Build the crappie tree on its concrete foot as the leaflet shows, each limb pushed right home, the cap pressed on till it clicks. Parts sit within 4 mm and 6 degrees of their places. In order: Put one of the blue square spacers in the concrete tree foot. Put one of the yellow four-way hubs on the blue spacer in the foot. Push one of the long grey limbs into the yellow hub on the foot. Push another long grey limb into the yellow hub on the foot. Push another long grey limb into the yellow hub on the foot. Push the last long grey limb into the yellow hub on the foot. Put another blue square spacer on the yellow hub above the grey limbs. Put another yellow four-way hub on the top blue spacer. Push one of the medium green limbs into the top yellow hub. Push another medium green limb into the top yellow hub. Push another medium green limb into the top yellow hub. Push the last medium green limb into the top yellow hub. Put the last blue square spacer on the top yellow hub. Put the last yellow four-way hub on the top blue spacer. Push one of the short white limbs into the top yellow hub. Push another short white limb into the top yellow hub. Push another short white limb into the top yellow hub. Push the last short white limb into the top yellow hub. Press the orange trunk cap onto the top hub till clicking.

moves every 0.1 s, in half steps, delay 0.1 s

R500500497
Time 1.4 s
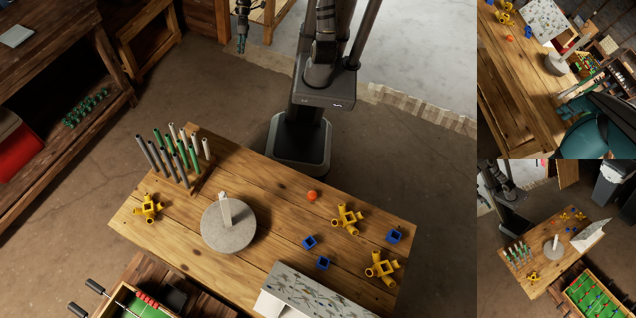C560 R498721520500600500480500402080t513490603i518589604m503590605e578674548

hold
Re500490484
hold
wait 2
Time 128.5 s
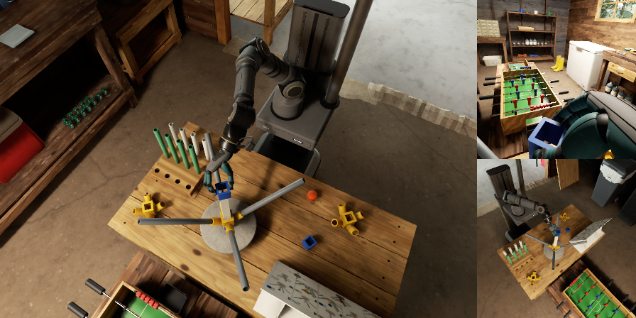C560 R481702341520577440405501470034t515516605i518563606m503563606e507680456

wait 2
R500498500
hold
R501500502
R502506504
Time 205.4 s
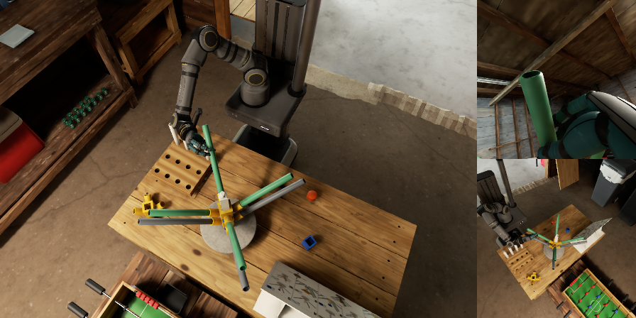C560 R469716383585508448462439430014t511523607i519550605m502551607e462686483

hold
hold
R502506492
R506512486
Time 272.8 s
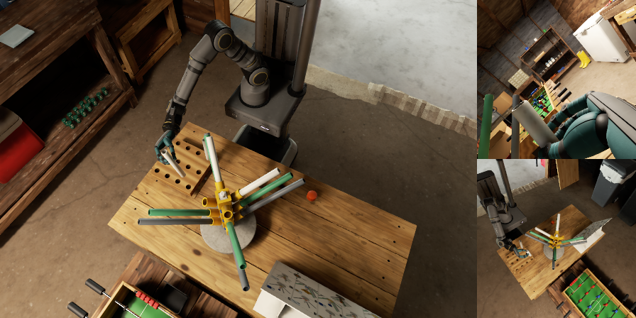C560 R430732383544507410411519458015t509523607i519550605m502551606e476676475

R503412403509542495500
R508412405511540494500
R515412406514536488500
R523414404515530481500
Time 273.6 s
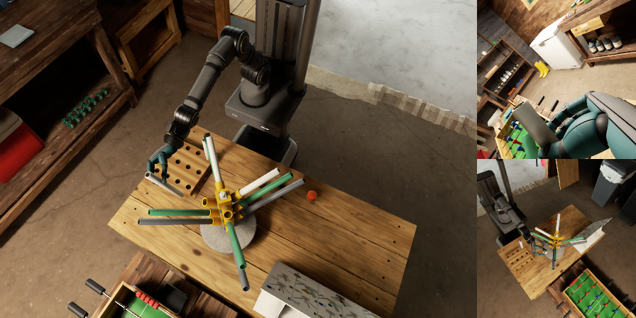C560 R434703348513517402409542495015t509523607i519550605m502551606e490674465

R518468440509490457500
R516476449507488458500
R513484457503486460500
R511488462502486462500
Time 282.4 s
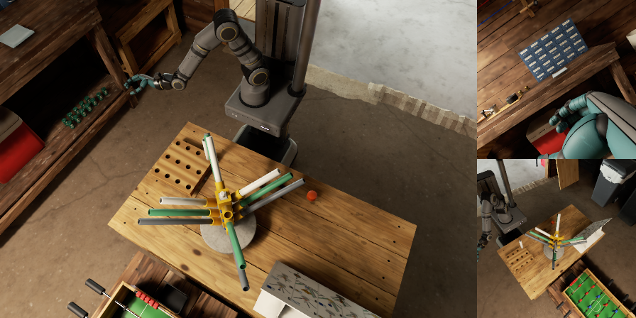C560 R378736472418518445445503583037t508515604i518565606m503564605e482672482

hold
hold
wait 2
R501502497
R500502496
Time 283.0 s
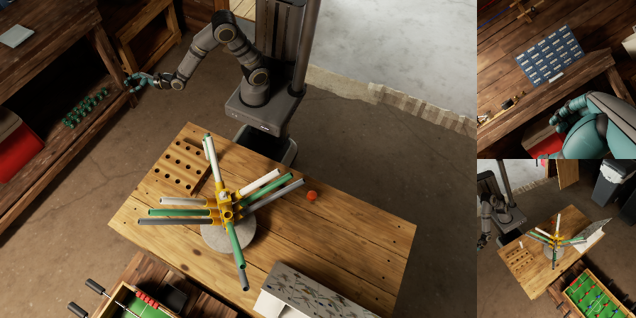C560 R377737476416518449448500586037t508515604i518565606m503564605e481672482

hold
hold
hold
hold
B500505500
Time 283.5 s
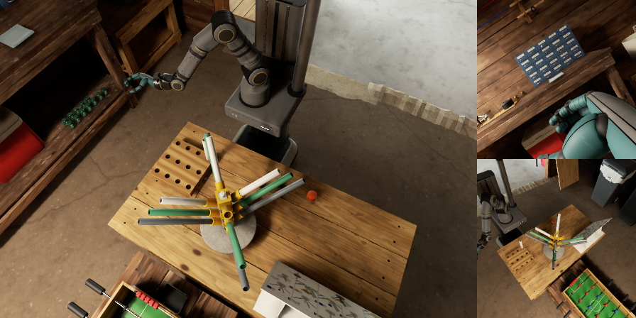C560 R377737475416518449448500586037t508515604i518565606m503564605e481673482

B500513500
B500523500
B500532500
B500541500
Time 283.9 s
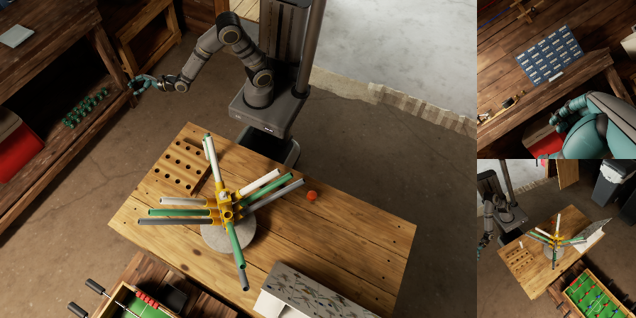C560 R382737472416518449448500586037t508515604i518565606m503564605e486673479

B500549500
B500555500
B500561500
B500565500
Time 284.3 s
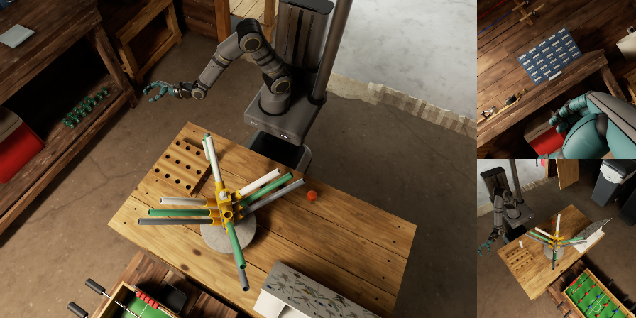C560 R402737461416518449448500586037t508515604i518565606m503564605e503673470

B500568500
B500569500
B500569500
B500568500
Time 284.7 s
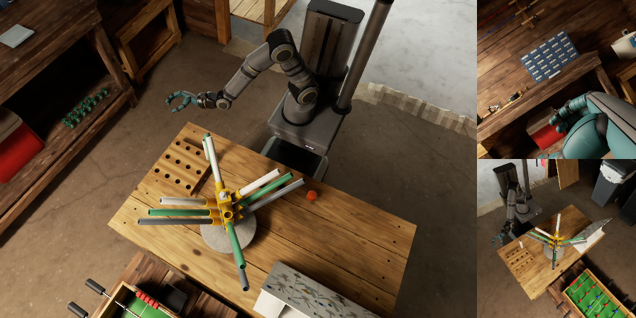C560 R428737447416518449448500586037t508515604i518565606m503564605e529673455

B501566500
B501562500
B500556500
B500549500
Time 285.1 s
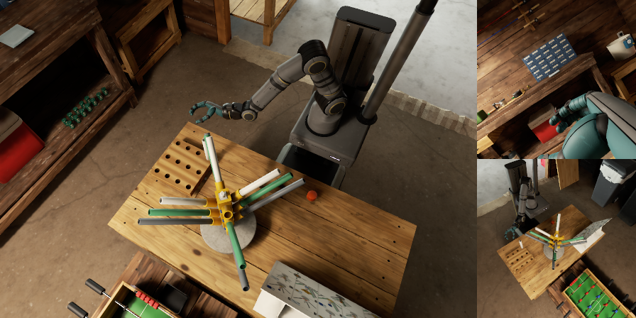C560 R452737433416518449448500586037t508515604i518565606m503564605e553673441

B500542500
B500534500
B500524500
B500515500
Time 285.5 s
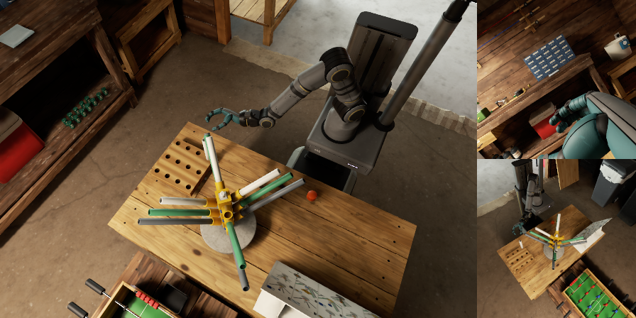C560 R467737425416518449448500586037t508515604i518565606m503564605e570673432

hold
hold
hold
hold
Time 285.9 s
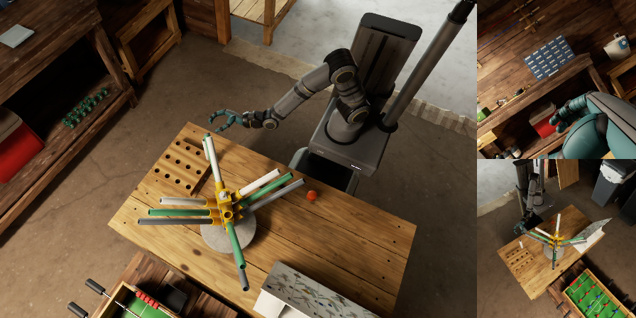C560 R469737424416518449448500586037t508515604i518565606m503564605e573673431

hold
R499522503t505501500i500498500m500499500
R501546506503498501500
R503572510
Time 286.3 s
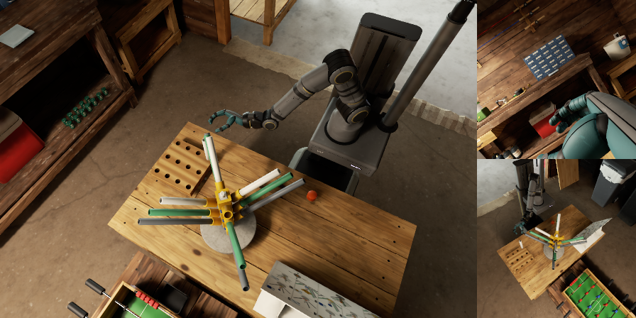C560 R469739424416518449448500586036t510515604i518564606m503564605e572673430

R504588512503498501500t501500500
R505598509
R505602504
R503600501
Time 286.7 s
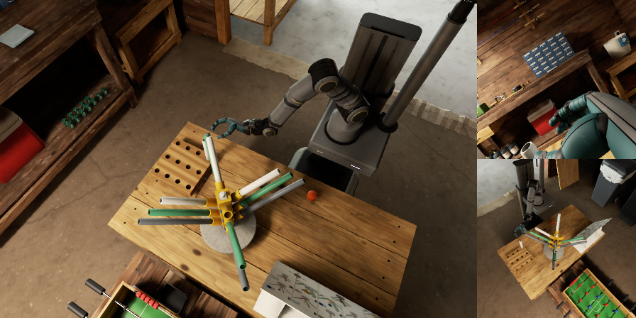C560 R469755426416518448447498585035t513516604i518563606m503564605e562680428

R499594498500502500500
R493578495497504499500
R489560492
R491536491497502499500
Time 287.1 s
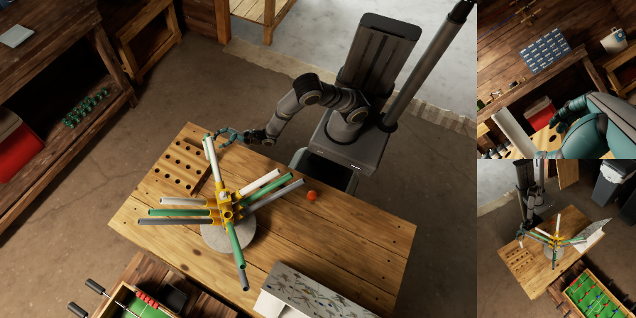C560 R469769426416518449448499585035t513515604i518563606m503563605e551692425

R495516496
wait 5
R500498500
hold
hold
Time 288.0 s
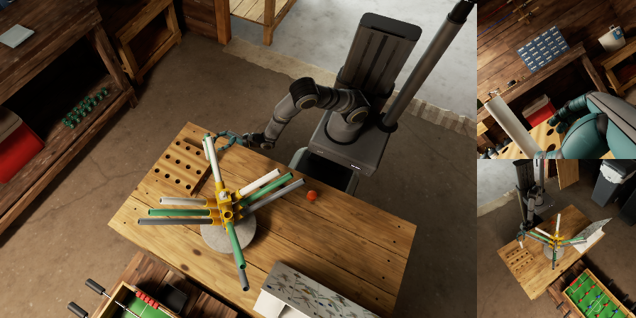C560 R468774425415517450449500586035t513515604i518563606m503563605e549695424

hold
R486502491
R473504483
R465508478
R464508476
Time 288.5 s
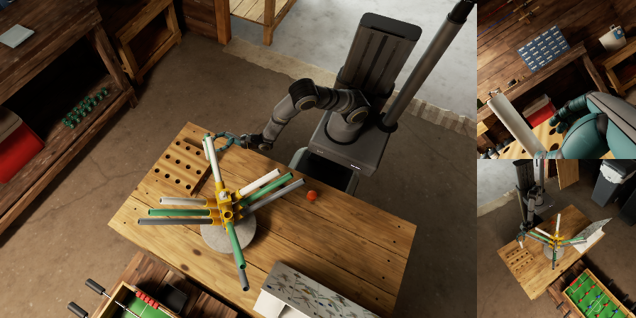C560 R465774423415517449449500586035t513515604i518563606m503563605e548696424

R465506478
R468504479
R479504486
hold
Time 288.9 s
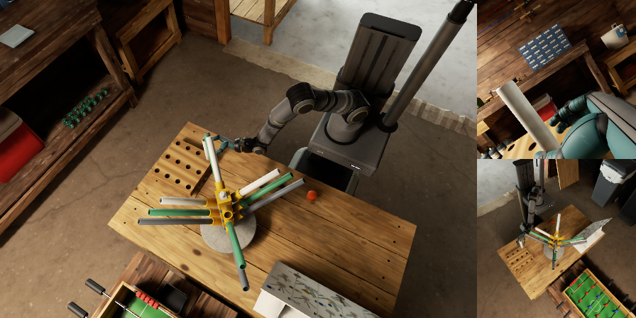C560 R459775420415517450449500586035t513515604i518563606m503563605e546700423

hold
hold
Rt501506500i500495500m500494500
Rt501514501i501493501m500491501
Rt501514501i500489499m500491501
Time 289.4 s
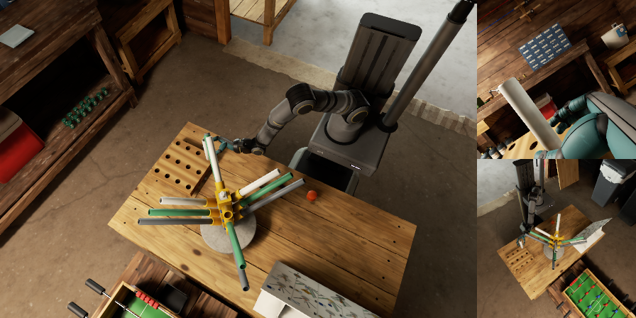C560 R458776419415517450449500586030t513518605i518561606m503561606e546700422

Rt501512500i500488498m500490500
Rt501510499i499486496m500489498
Rt501517496i499485495m500488497
Rt501522494i499485494
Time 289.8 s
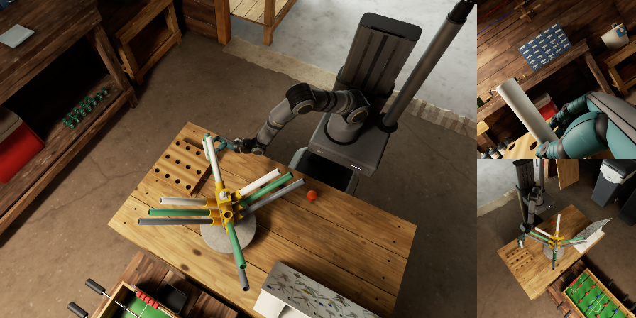C560 R458776419415517450449500586016t513523607i518552606m503552607e546700422

Rt501525493i499485494
Rt500526493
hold
Rt499526492m500491496
hold
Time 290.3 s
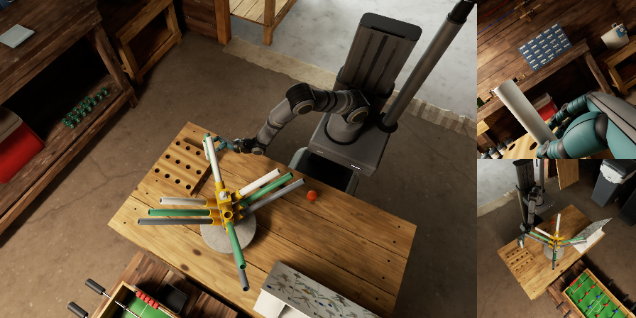C560 R458775419415517450449500586015t512523607i519551605m502552607e546700422

hold
R500482500
R500464500
R500446500
R500442500
R499446498
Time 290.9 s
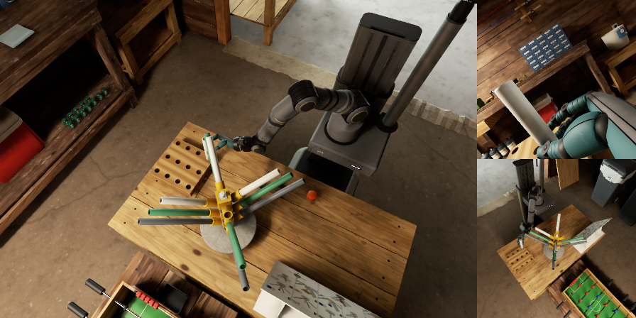C560 R458770419415518449449500586015t512523607i519551605m502552607e548696423

R499454498
R499472498
R500486500
hold
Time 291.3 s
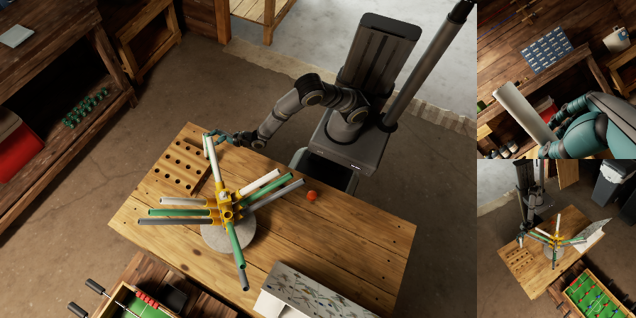C560 R458762419415517450449500586015t510524607i519551605m502552607e552690424

hold
hold
R511498521
R524498541
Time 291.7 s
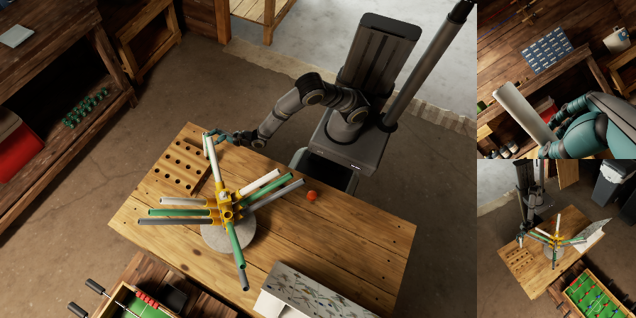C560 R458762419415517449449500586015t510524607i519550605m502552607e553690424

R537498564
R540500574
R536502571
R529502559
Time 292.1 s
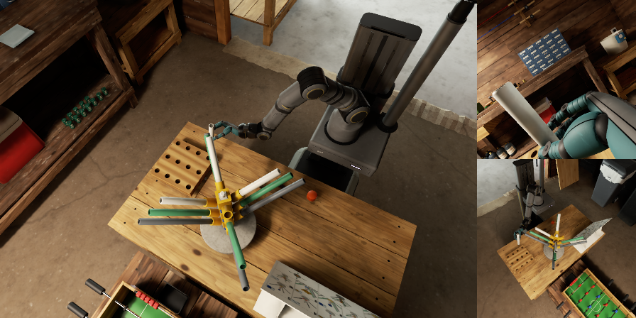C560 R464762429415517450449500586015t510524607i519550605m502552607e554687428

R519500535
hold
hold
hold
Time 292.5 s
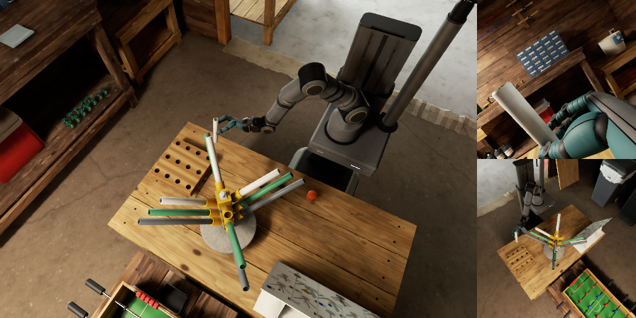C560 R468762437415517449449500586015t510524607i519550605m502552607e554686431

hold
R499492498e499492498
R499476498e499478498
R500458500e500460500
R500444500e504448503
R500440500e505444502
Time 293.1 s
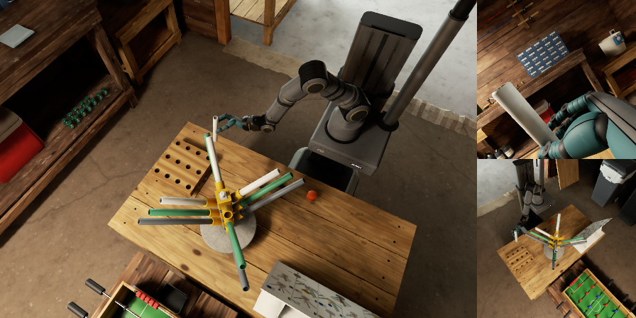C560 R468758437415517450449500586015t510524607i519550605m502552607e555682431

R499442498e505446502
R499448498e502450499
R500450500e500452500
R500450500e500452500
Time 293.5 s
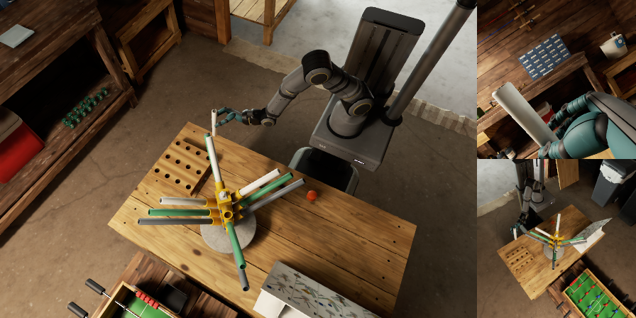C560 R468748437415517450449500586015t510524607i519550605m502552607e556673431

R500452500e498454501
R499458498e496456500
R499468498e490466498
hold
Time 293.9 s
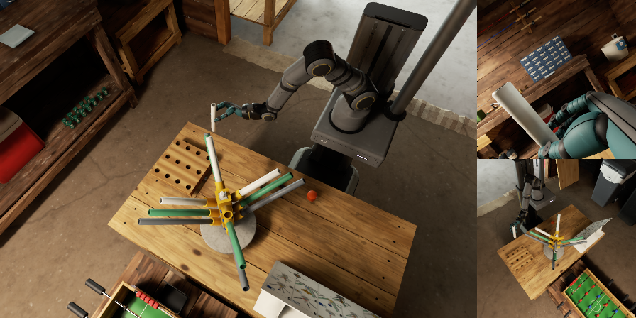C560 R468739437415517449449500586015t510524607i519550605m502552607e555664431

hold
hold
hold
hold
R506478481504500500500
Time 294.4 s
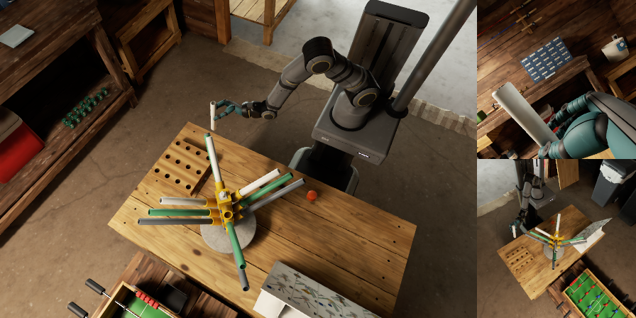C560 R468737437415517450449500586015t510524607i519550605m502552607e554662431

R511454462510498497500
R517428439514496497500
R522414427519494497500
R525408416520494496500
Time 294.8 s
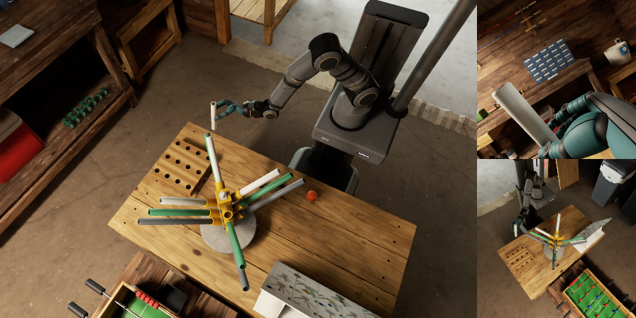C560 R469733433416520450448497586015t510524607i519550605m502552607e560656429

R527406411520494496500
R529408405520492496500
R529412403520492496500
R530416400521492498500
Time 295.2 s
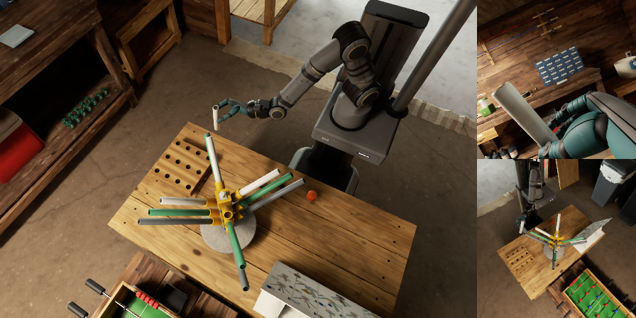C560 R474716418418528450445488583015t510524607i519550605m502552607e576647429

R531420397520492499500
R529424394520490499500
R530428391519490497500
R531434388521490498500
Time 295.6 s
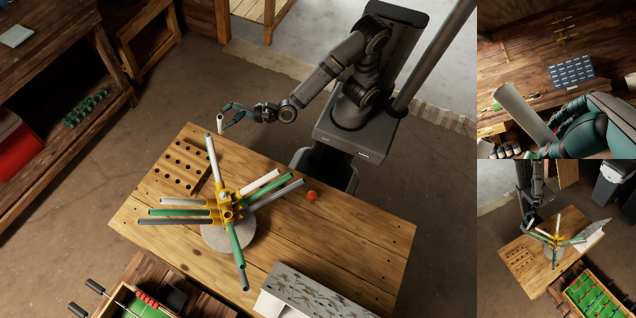C560 R480700397422537450440478577015t510524607i519550605m502553607e587643430

R532440385521488498500
R530448382521488498500
R528456378520488499500
R526466375520488499500
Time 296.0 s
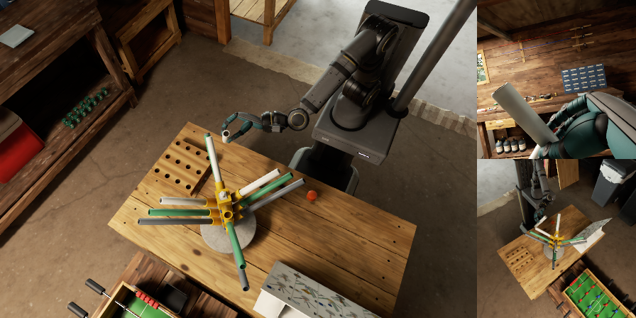C560 R485689377426545450435470570015t510524607i519550605m502553607e590643429

R525474373521488500500
R521484371522488499500
R519494370521488500500
R514506370521488500500
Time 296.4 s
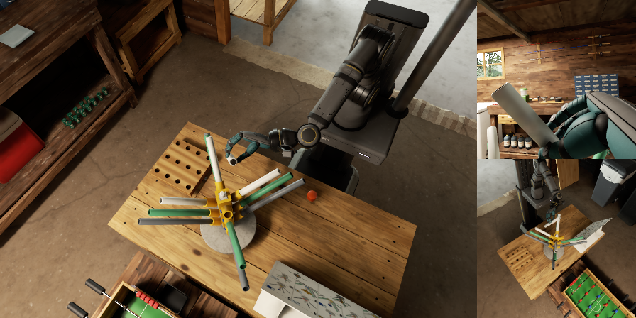C560 R490684354430552451430462561015t510524607i519550605m502553607e586645421

R511518372521488500500
R507530374520488499500
R502540376518488499500
R499548385516488500500
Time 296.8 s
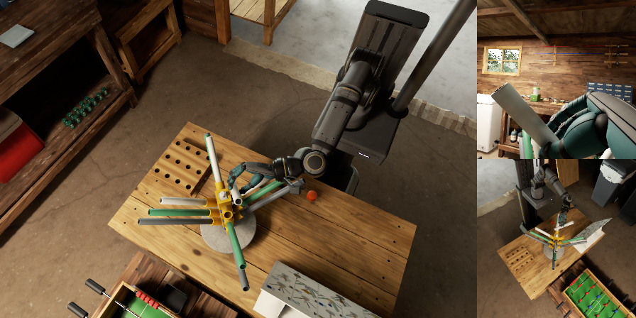C560 R492686334433558454426456551015t510524607i519550605m502553607e580653407

R495552394517488502500
R493548415514492501500
R493538436510494502500
R494522464
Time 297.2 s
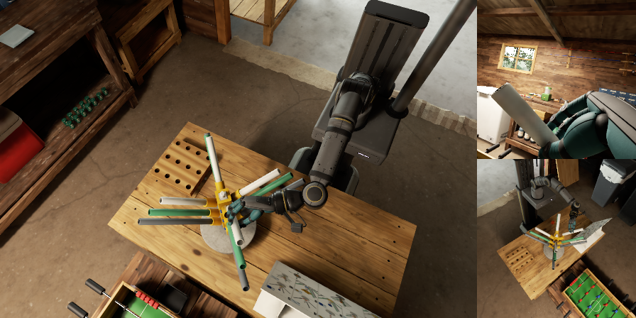C560 R492695313436564456423451541015t510524607i519550605m502553607e575668393

hold
hold
R498498501
hold
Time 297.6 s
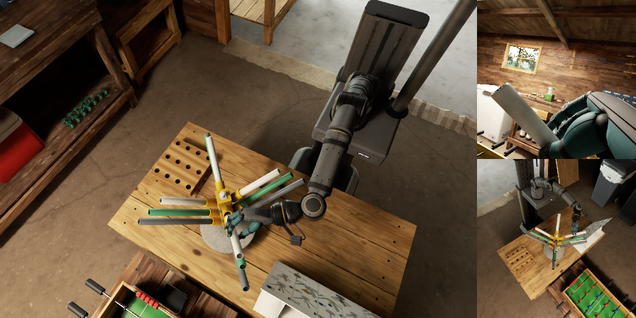C560 R491699307437565457422450538015t510523607i519550605m502553607e574673390

R498500501
R498506508497500499500
R496512514496502497500
R495512516
R496510514
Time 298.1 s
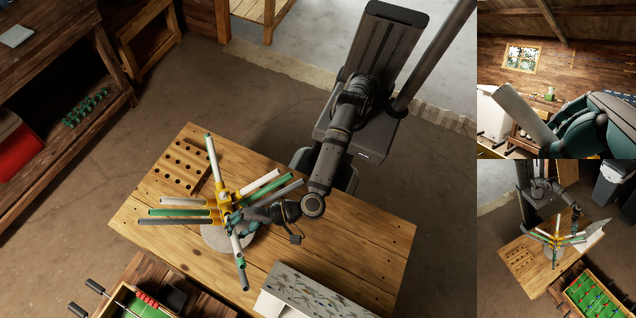C560 R491700308437564456422450539015t510523607i519550605m502553607e573673390

R495508512499500498500
R497506511
R497506511
R497506511
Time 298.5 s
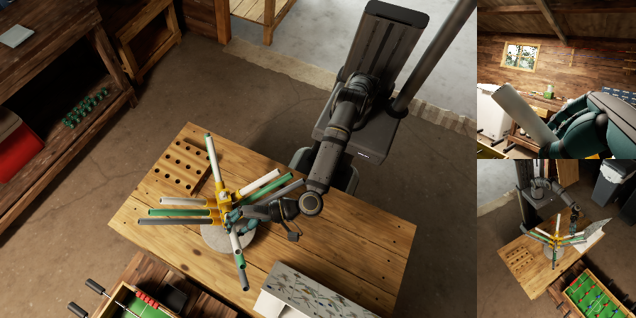C560 R490702310438565456422451540015t510523607i519550605m502553607e573671391

hold
hold
hold
R498506508
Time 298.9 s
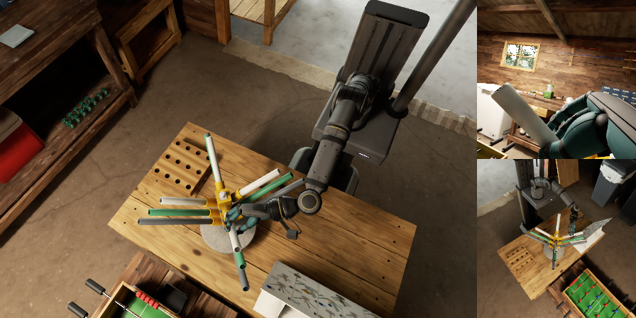C560 R490703311438565456422452540015t510523607i519550605m502553607e573670392

R495512516
R493518522
R494518523
R493518522
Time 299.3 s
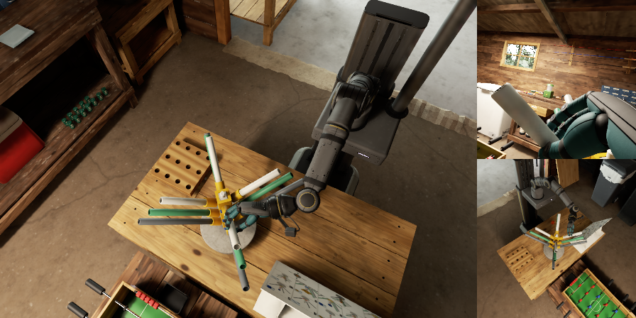C560 R489705314438565456422452540015t510524607i519550605m502553607e573669393

R494514519
R494510514
R495508512
hold
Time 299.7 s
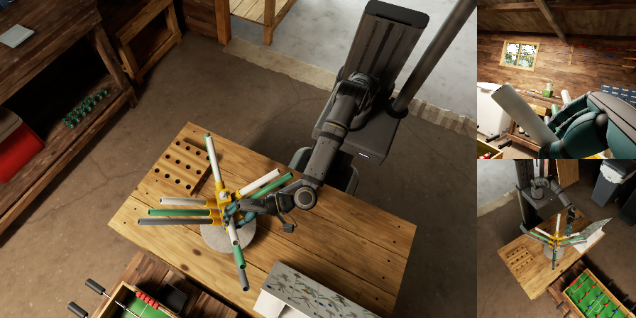C560 R488708317438565456422452539015t510524607i519550605m502553607e573667395

hold
hold
Rt497494499i500501499m500505500
Rt496486499i500507500m500509500
Rt497486498i499508499m500508499
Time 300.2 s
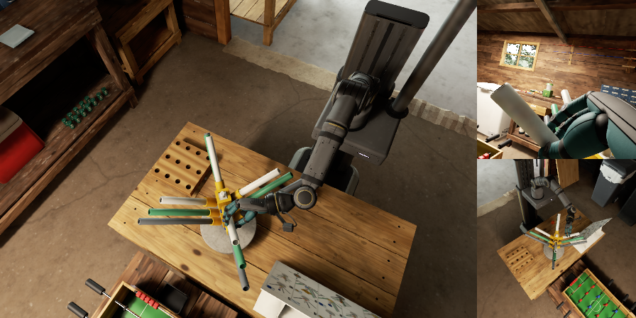C560 R488708317438565456422451539015t510523607i519550605m502553607e573667395

Rt498483498i499507499m499510500
Rt499492498i500511500m500506500
Rt500501499i500508501m501503500
Rt500507499i499505501m501500499
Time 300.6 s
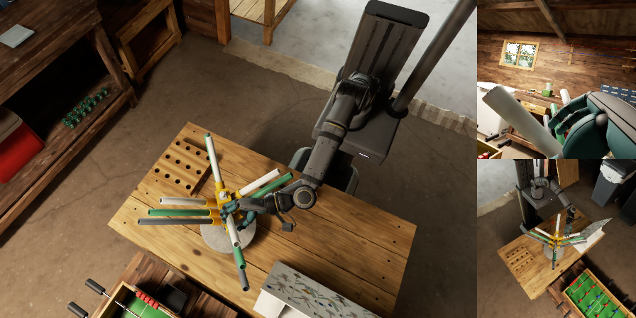C560 R488709317438565456422452540043t506506605i519559604m502564607e573667395

Rt500508500i499501501m501500499
Rt500506500
hold
hold
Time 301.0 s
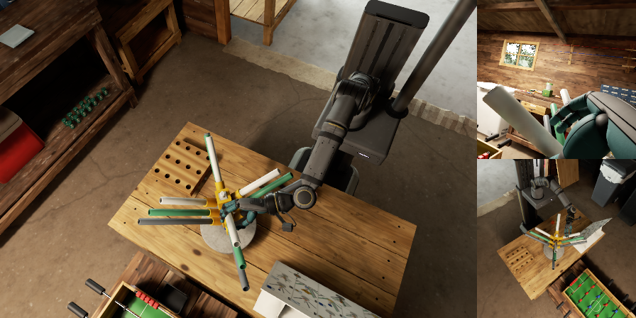C560 R488709317438565456422452540039t506512604i518565605m503564606e573667395

hold
R516484512t506495500i500505500m500505500
R531468524t506489501i500510500m500510500
R546456539501504497500t505490500
R553452549500508496500
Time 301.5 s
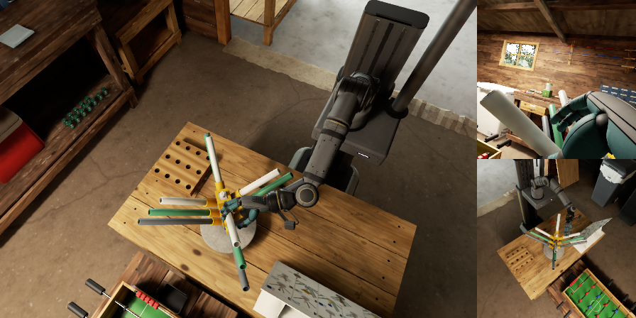C560 R490706319438565456422451540046t511510605i518569606m503569606e575664397

R563452559500514491500
R574452569501520488500
R581454579501522486500
R585460582503524485500
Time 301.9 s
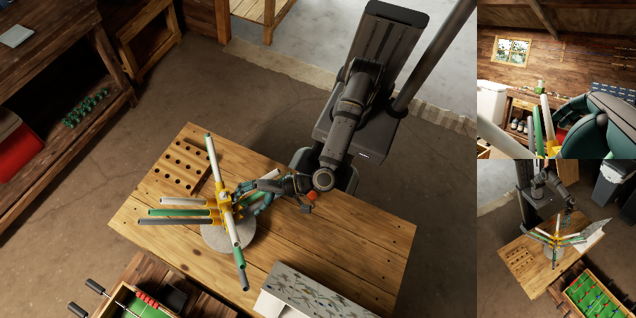C560 R500699327437566459423454544057t512504604i518574605m503574606e582654405

R585470586503524485500
R587480585505524484500
R588494584505524484500
R590506583505524484500
